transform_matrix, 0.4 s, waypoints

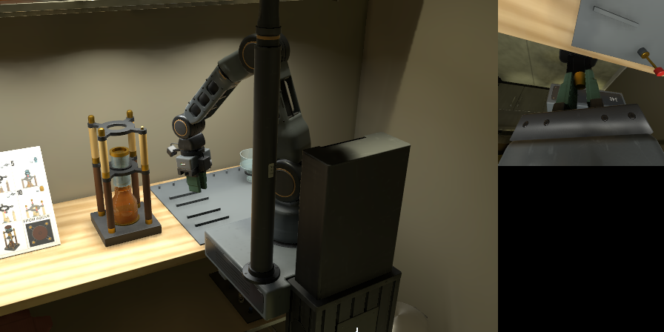R 344 133 181, -12 -6 -99, 44 -90 0, 17. Base. Camera -929 735 880, 78 -47 -41, -51 -86 2
matrix: 0.890 0.439 -0.124 0.344 0.434 -0.899 -0.063 0.133 -0.139 0.002 -0.990 0.181; gripper: 0.017
base: 0.000 0.000 0.000

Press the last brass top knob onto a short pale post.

matrix: 0.865 0.487 -0.117 0.381 0.483 -0.873 -0.066 0.172 -0.135 0.001 -0.991 0.334; gripper: 0.000
